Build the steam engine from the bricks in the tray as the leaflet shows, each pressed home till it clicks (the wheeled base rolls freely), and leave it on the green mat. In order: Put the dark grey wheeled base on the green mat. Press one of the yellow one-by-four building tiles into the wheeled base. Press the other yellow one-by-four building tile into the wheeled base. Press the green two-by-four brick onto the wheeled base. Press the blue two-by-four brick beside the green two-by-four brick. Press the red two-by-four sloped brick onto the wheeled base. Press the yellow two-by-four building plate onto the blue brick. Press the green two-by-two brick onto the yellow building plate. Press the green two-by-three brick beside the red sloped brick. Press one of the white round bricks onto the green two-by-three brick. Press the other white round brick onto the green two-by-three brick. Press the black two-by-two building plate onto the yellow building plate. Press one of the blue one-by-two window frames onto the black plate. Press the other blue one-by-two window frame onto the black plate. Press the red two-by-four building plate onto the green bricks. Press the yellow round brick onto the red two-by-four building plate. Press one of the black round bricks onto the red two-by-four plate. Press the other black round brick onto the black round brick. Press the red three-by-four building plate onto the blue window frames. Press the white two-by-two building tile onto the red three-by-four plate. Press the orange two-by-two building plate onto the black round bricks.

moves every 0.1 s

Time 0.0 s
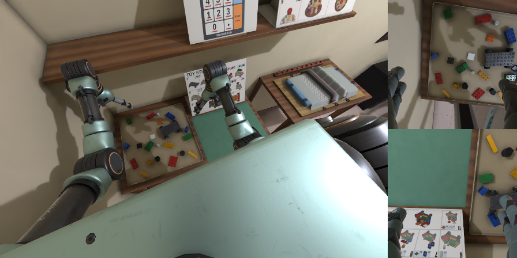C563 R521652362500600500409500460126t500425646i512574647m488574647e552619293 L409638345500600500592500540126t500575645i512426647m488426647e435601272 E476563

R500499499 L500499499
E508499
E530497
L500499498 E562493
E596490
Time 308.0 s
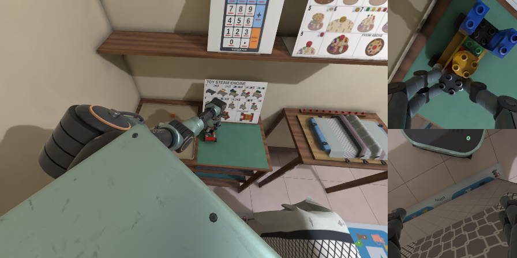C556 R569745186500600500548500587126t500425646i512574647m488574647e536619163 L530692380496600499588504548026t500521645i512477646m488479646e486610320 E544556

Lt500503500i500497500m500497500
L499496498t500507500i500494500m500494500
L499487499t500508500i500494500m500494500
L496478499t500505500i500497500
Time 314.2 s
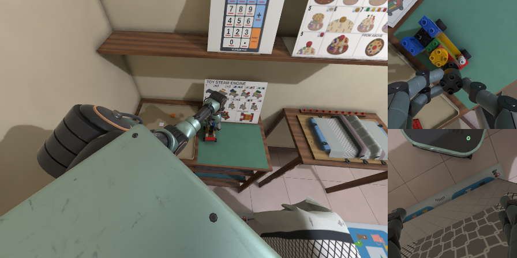C556 R569746186500600500548500587126t500425646i512574647m488574647e536619163 L529680380499600500567500426022t500520644i512481646m488481646e480614318 E544556

L499500499
L499505500501499501500
L499511500503498502500
L499512499
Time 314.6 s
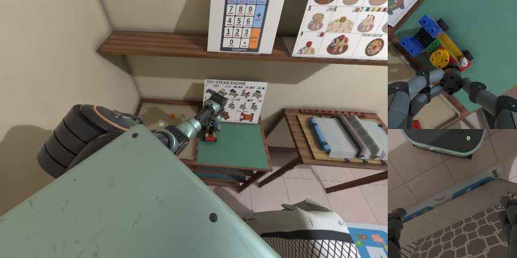C556 R569746186500600500548500587126t500425646i512574647m488574647e536619163 L529682380498600502568503426022t500520644i512481646m488481646e481614317 E544556

L499510499
L499506499
hold
hold
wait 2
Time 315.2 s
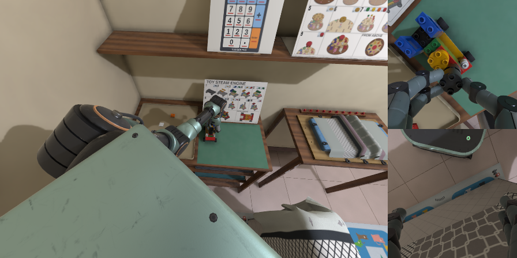C556 R569746186500600500548500587126t500425646i512574647m488574647e536619163 L529685380497600502568504427022t500520644i512481646m488481646e481614317 E544556

L500500500
L500501500
L499502500
L499503499
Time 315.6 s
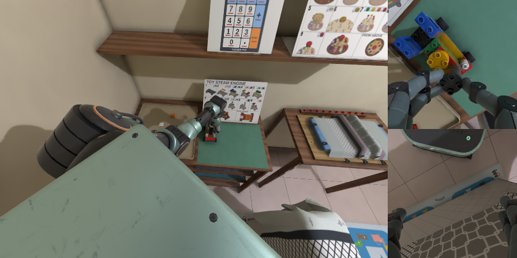C556 R569746186500600500548500587126t500425646i512574647m488574647e536619163 L529686380497600502568504427022t500520644i512481646m488481646e482614317 E544556

L499503499
L499503499
L499505499
L499506499
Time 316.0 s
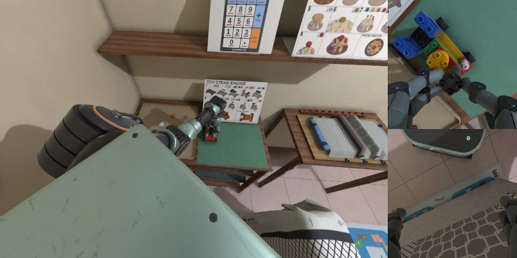C556 R570746186500600500548500587126t500425646i512574647m488574647e536619163 L529687381498600503568504427022t500519644i512480646m488481646e482614318 E544556

L499507499
L499509498
L499508499
hold
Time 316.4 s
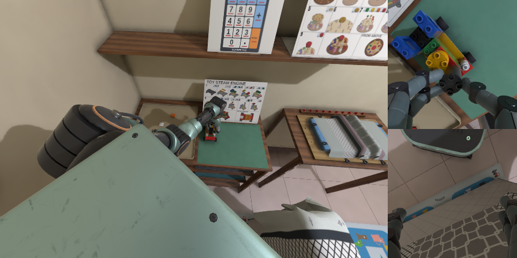C556 R570746186500600500548500587126t500425646i512574647m488574647e536619163 L529688381498600503568504427022t500519644i512480646m488481646e483613318 E544556

hold
hold
hold
L499503498500500500500t500488496i500512497m500511497
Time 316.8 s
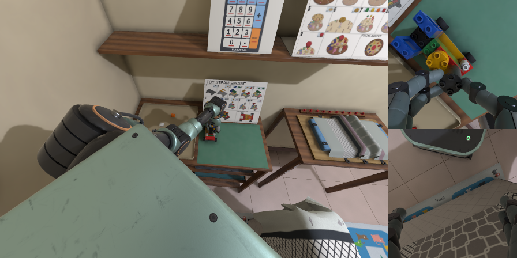C556 R570746186500600500548500587126t500425646i512574647m488574647e536619163 L530688381498600503568504427022t500519644i512480646m488481646e483613319 E544556

L499499499t500501500i500501500m500501500
L499498500t500501500i500499500m500499500
Lt500502500i500497500m500498500
Lt500503500i500497500m500497500
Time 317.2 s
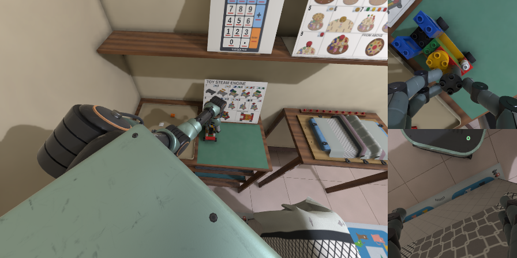C556 R569745186500600500548500587126t500425646i512574647m488574647e536619162 L529687380497600503568504427028t500522644i512477647m488478647e482614317 E544556

L499496498t500505500i500494499m500494499
L499486498t500505501i500495500m500493500
L499478499m500496500
L499483500
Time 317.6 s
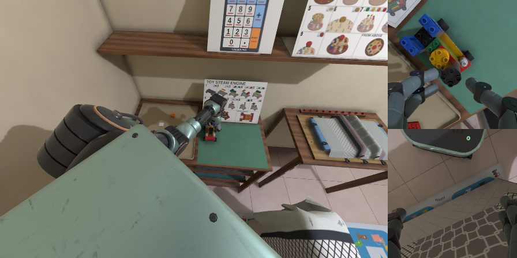C556 R569746186500600500548500587126t500425646i512574647m488574647e536619163 L529682380498600504568504427038t500527645i512473647m488473646e481614317 E544556

Lt500501500
Lt500501500
hold
L500499499
Lt500507503i500493502m500493502
Lt500518505i500479504m500480504
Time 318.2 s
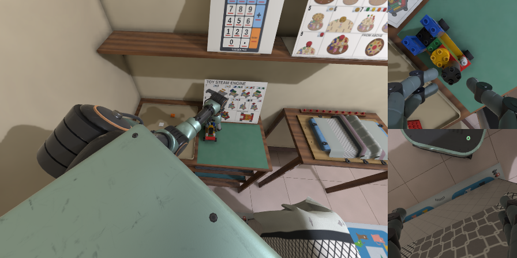C556 R569746186500600500548500587126t500425646i512574647m488574647e536619163 L529681380497600503568504427042t500530646i512471647m488471647e481614317 E544556

Lt500536503i500464502m500464502
Lt500538497i500464498m500463498
Li500475496
Lt500514496i500487497m500487497
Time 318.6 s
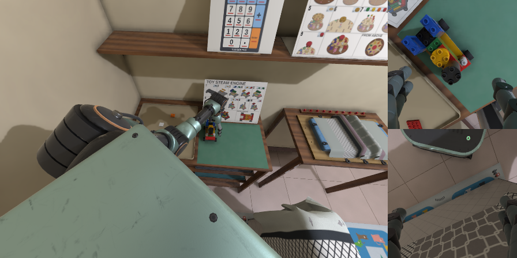C556 R569746186500600500548500587126t500425646i512574647m488574647e536619163 L529681380497600503568504427121t500570647i512432648m488432648e481614317 E544556

hold
Li500498499
L498499499t500495500i500504499m500503499
L489499496t500487500i500512500m500511500
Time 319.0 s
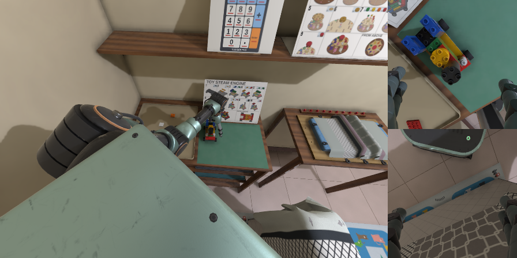C556 R569746186500600500548500587126t500425646i512574647m488574647e536619163 L529681380498600503568504427126t500574646i512428647m488428647e481614317 E544556

L477499492500499499500i500511500m500511500
L461500487500498499500t500490500i500511500m500511500
L448499484500497499500t500493500i500510500m500511500
L442499481499496500500t500494500i500511500m500511500
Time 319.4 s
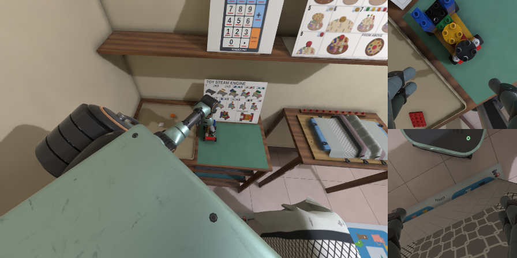C556 R569746186500600500548500587126t500425646i512574647m488574647e536619163 L515681376499600503570503429100t500560646i512443647m488443647e465619312 E544556

L439500480499495500500t500495500i500511500m500511500
L440500480499494499500t500494499i500511498m500511498
L441500481499494499500t500493500i500511494m500511494
L440502480498494499500t500492500i500512488m500512488
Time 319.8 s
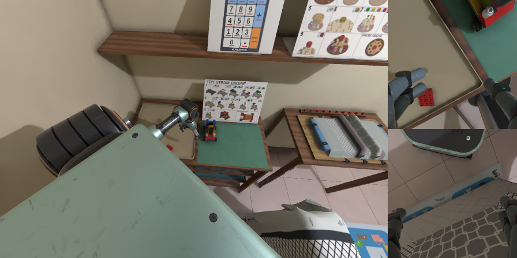C556 R570746186500600500548500587126t500425646i512574647m488574647e536619163 L491681368499600503575502434078t500552646i512457645m488457645e438617308 E544556

L441504480498495499500t500491497i500505493m500505493
L440508480499495500500t500491494i500504493m500504493
L442513481499495500500t500491491i500502496m500502496
L451521483499496499500
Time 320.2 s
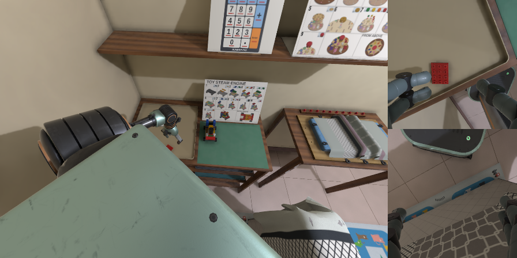C556 R570745186500600500548500587126t500425646i512574647m488574647e537619163 L467685360499600501580501440058t500540640i512466635m488466635e412602308 E544556

L460526486499497499500t500496494
L474527491499498500500t500497495
L487524496500498500500t500497501i500503499m500503499
L497515498t500502502i500499500m500499500
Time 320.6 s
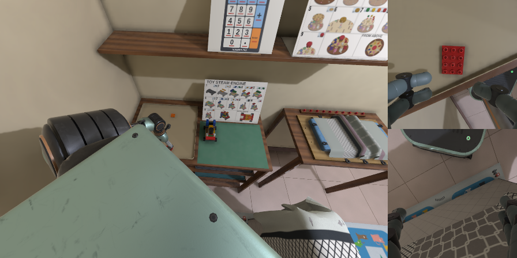C556 R570745186501600500548500587126t500425646i512574647m488574647e537619163 L455696356501600500582499443052t500535634i512467633m488467633e408600305 E544556

Lt500500499i500501500m500501500
Li500499500m500499500
Lt500499497
L500499500i500499500m500499500
hold
L501499500
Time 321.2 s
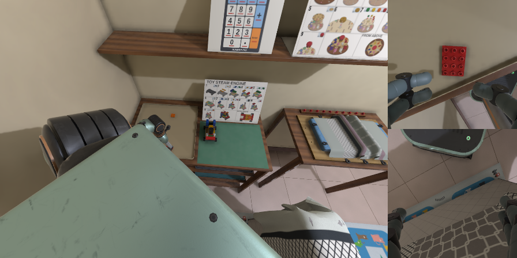C556 R570745186500600500548500587126t500425646i512574647m488574647e537619163 L455697356501600500582500443052t500535632i512466633m488466633e408601304 E544556

hold
hold
hold
L504504505
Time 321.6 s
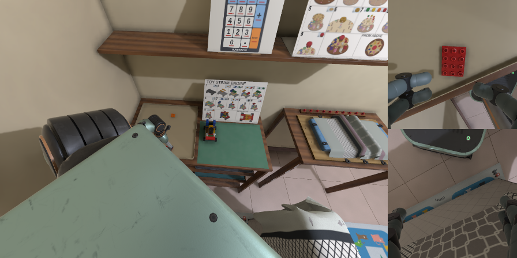C556 R570746186500600500548500587126t500425646i512574647m488574647e536619163 L455697356500600500582500443052t500535632i512466633m488466633e408601304 E544556

L508511510
L510520513
L510528513
L507532508
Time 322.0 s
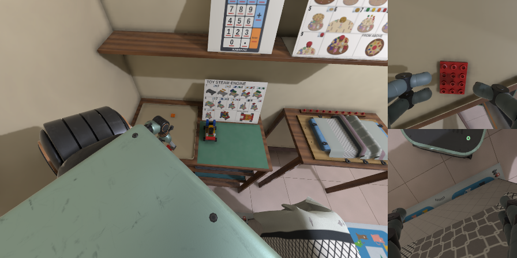C556 R570745186500600500548500587126t500425646i512574647m488574647e536619163 L459707362501600500582499443052t500535632i512466633m488466633e418609303 E544556

L503532502
L500525499
L500517499
L500508499
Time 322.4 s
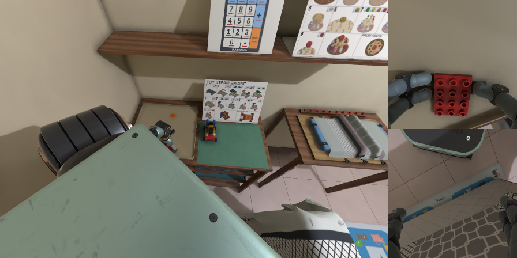C556 R570746186500600500548500587126t500425646i512574647m488574647e536619163 L459716362501600500582499443052t500535632i512466633m488466633e427615303 E544556

hold
hold
Lm500500501
Lt500496498i500505498m500505498
Lt500495498
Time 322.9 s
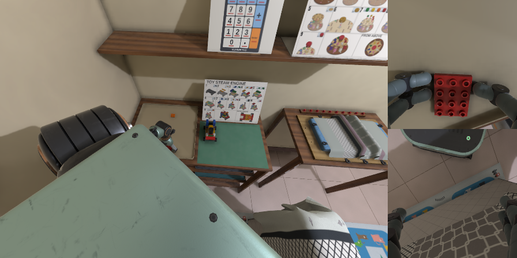C556 R570746186500600500548500587126t500425646i512574647m488574647e536619163 L459716362500600501582500443051t500534631i512467632m488467632e427615303 E544556

Li500505498m500505498
Li500505500m500505500
Lt500502502i500501500m500501500
Lt500498500i500503499m500503499
Lt500494499i500505498m500505498
Lt500493499i500506498m500506498
Lt500495498i500506499m500506499
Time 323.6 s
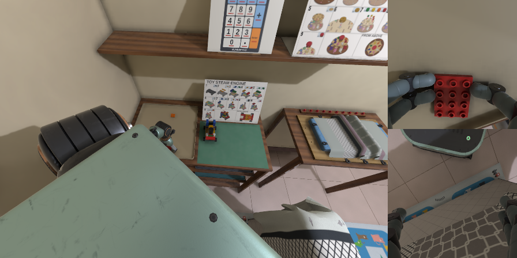C556 R570746186500600500548500587126t500425646i512574647m488574647e536619163 L459716362501600500582500443042t500530630i512472630m488472630e427615303 E544556

L500497500t500497498i500504500m500504500
L500493500m500503500
L500485500500501500500
L500475500500503500500
